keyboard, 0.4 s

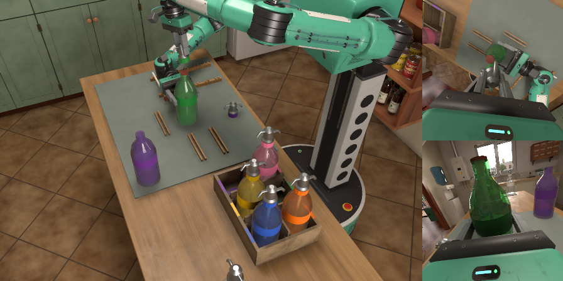R -104 917 1120, 46 0 -89, -89 0 -46, 78. L -107 742 1157, 15 97 -18, -64 23 73, 27. Base. Camera 1055, -1 71 70, 100 2 0

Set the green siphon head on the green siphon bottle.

R> d2 f20 w3 q1 x10 L> a8 f26 w1 x27
